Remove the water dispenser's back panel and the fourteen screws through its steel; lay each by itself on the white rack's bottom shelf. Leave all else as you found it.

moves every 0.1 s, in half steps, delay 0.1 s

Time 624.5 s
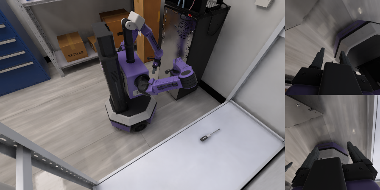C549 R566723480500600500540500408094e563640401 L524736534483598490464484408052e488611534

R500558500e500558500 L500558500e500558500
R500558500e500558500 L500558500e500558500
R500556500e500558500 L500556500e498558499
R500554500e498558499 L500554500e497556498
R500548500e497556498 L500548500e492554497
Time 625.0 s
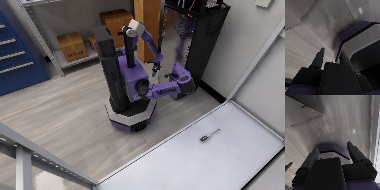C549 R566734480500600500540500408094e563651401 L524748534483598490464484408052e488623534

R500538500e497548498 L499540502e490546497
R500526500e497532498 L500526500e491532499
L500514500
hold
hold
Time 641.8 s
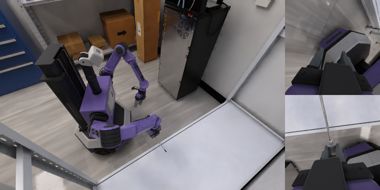C549 R513746363500600500417500445022e460644318 L481752436469587461447450431059e456636485

R497468572502520501500e507478549 L515456449456480517500
R497468572502520501500e507480549 L519454457456478517500
R496468571500520500500e505482548 L524450463457478516500
R497468569500520500500 L530448472458478517500
R497470569500522500500 L534448480458478517500
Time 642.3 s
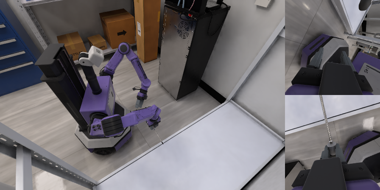C549 R513739377500600500410500457022e462639328 L484743425468567433463426444059e460644501

R499468570501522498500 L538448488458476517500
R499468570501522498500 L542448496459474515500
R497468569500520500500 L547450507459474515500e492550566
R497468569500520500500 L552452517461472514500e489552563
R497470569502520501500 L555454527461470514500e484554563
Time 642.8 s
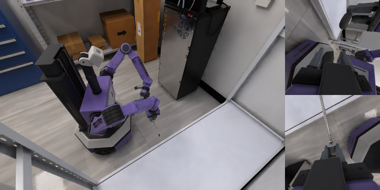C549 R512733391500600500404500471022e461636339 L491733423475542413479410462059e460654515

R497468572502520501500 L556456535461470514500
R497468572500522500500e499494549 L558460546462468512500
R497468572500522500500 L559464555463468513500
R497470569500522500500 L559468565463466513500
R497470566500520500500 L557474568466468513500
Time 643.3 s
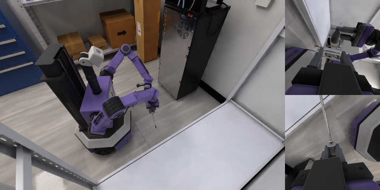C549 R512727405500600500401500485022e461634350 L502724430492516402493401485059e456665528

R498478548 L540482554475476507500
L522490531
R500496510 L509496511494494501500
hold
hold
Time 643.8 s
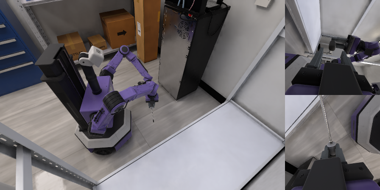C549 R511723413500600499400500494022e460634357 L510721440506500400500400500059e451672535

hold
hold
L498500499e493524513
Le484548526
Le474568536
Le474576533
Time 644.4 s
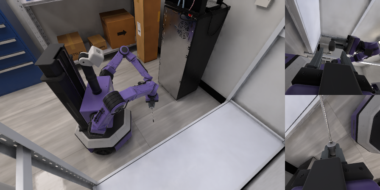C549 R511723413500600500400500494022e460634357 L510721439506500400500400500059e450675536

L500498503500500500500e471574531
Le476570522
Le476566520
Le479560515
Re498502499 L502500501e482558512
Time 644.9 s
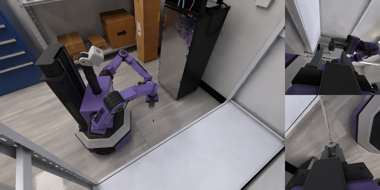C549 R511723413500600500400500494022e460633357 L510721439506500400500400500059e445689542

Re498500499 Le483554507
Le484550506
Le486552502
Le487550501
Le484550501
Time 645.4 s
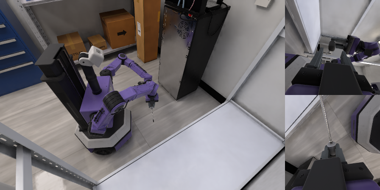C549 R511723413500600500400500494022e460634357 L510721439506500400500400500059e442700544

Le487548498
Le488548496
Le486550495
Le486556492
Le488556489
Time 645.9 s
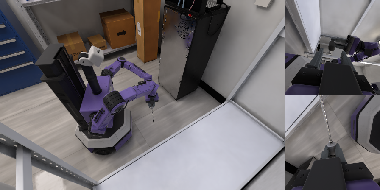C549 R511723413500600500400500494022e460634357 L510721440506500400500400500059e439710543

Le485560487
Le489556485
hold
hold
hold
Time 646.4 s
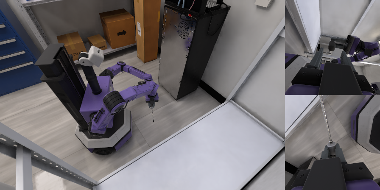C549 R511723413500600500400500494022e460634357 L510721440506500400500400500059e437720541

hold
hold
L499502467
L501506437500498500500e533506485
L501504420e546502481
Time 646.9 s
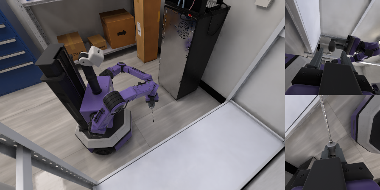C549 R511723413500600500400500494022e460634357 L510721437506500400500400500059e437721540

L502502425
L502500440
L502500452
L502500462
L501502468
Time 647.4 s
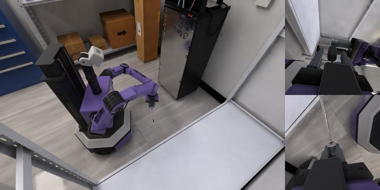C549 R511723413500600500400500494022e460634357 L511721424507500400500400500059e445723537

L501500478
hold
hold
hold
hold
L500500500500500500460
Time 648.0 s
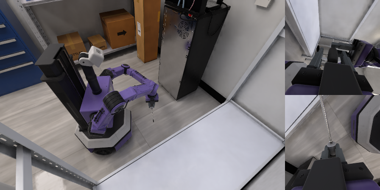C549 R511723413500600500400500494022e460634357 L511722421507500400500400500059e447723535

L500500500500500500460
L500500500500500500460
L500500500500500500490
L500500500500500500490
L500500500500500500490
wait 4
R500498500502500501525
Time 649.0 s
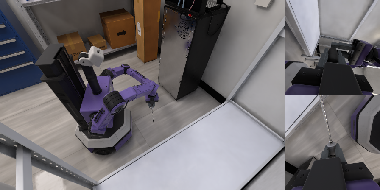C549 R511723413500600499400500494022e460634357 L511721421507500400500400500030e447723535

hold
hold
hold
R500486493
R501458481
